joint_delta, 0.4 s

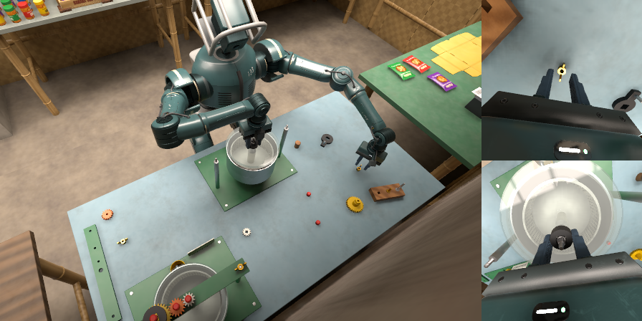R joints 115 28 -93 115 -67 89 -86, 350 -62 223, 1 0 -100, 15 99 0, 37. L joints 94 37 -116 46 -71 76 -63, 599 394 43, 0 0 -100, -93 -37 0, 32. Torso joints 255. Base. Camera 839 -469 1061, -45 32 -84, 53 85 5

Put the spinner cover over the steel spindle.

R482501488513478484507463
